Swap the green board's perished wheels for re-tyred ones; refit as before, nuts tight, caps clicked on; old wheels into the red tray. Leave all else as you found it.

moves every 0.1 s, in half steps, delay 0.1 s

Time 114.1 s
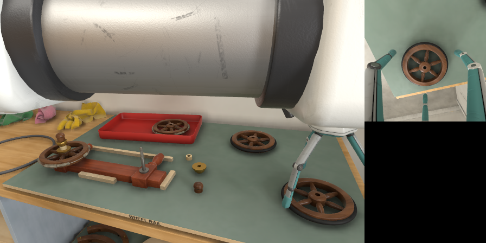C522 R571592360500600500590500543175t500404699i583548700m417548700e536503278

R496520499
R496510499
hold
hold
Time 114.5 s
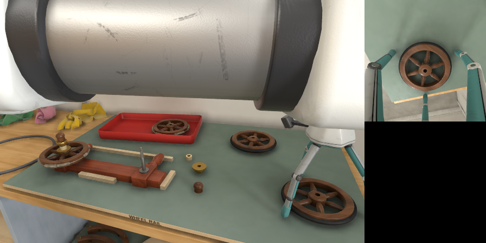C522 R571597360500600500590500543175t500404699i584548700m417548700e536504279

hold
Rt500503500i497499500m502498500
Rt500509500i493496500m507496500
Rt500512500i490495500m509494500
Rt500512500i491495499m509495499
Rt500512500i491495499m509495499
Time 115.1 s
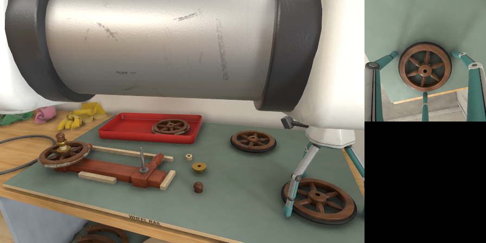C522 R571597360500600500590500543162t500413700i576544700m424544700e536504279

Rt500510500i491494500m509495500
Rt500499500i495497500m504498500
Rt500503501i494496502m506496502
Rt500512502i485491503m515491503
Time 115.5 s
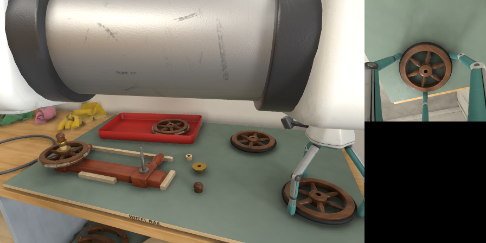C522 R571597360500600500590500543145t500422699i569540699m431540699e536504279

Rt500522502i476487503m524486503
Rt500522501i474485502m526485502
R498490499i474485502m526485502
R493484500t500519502i474484502
R470470507m526484502
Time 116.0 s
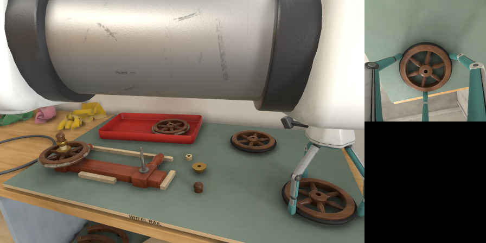C522 R571597359500600500590500543142t500424699i567540700m432540700e536504279

R442458517
R414450525500498500500
R394450531
R382452534
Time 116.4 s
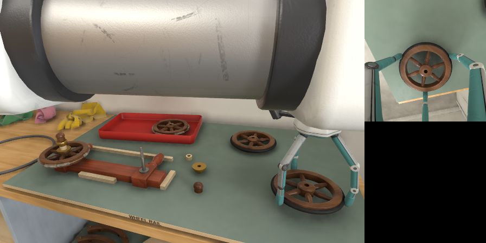C522 R563591362500600501590500543142t500424700i567539700m432539700e536503277

R381454536499498502500e505492516
R380456538499496502500e508490523
R379456535
R378458536
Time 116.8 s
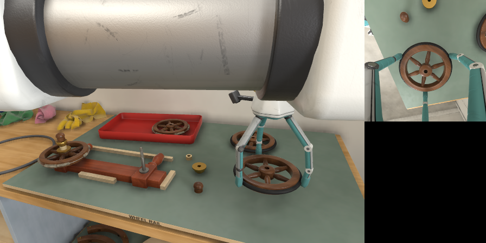C522 R542583369500600500590500544142t500424700i567539700m432539700e536502280

R379460535500498500500
R378462536
R378462536500496500500
R378464536
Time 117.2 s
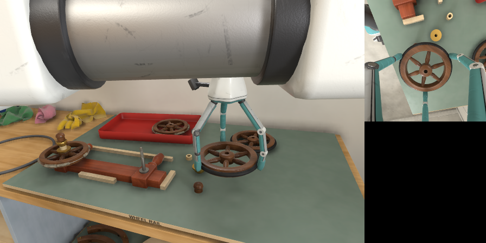C522 R520576375500600500589499546142t500424700i567539700m432539700e538501288

R378466536e502488574
R377468535499498502500
R378470534
R386476532499496502500
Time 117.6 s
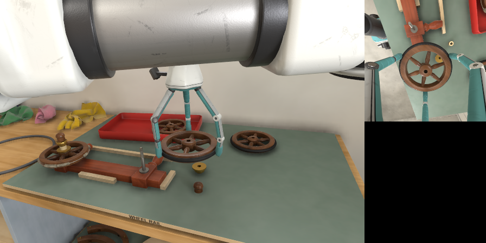C522 R498570382500600500588500547142t500424700i567539700m432539700e538499304

R398484529
R424494521
R450502513
R475504504
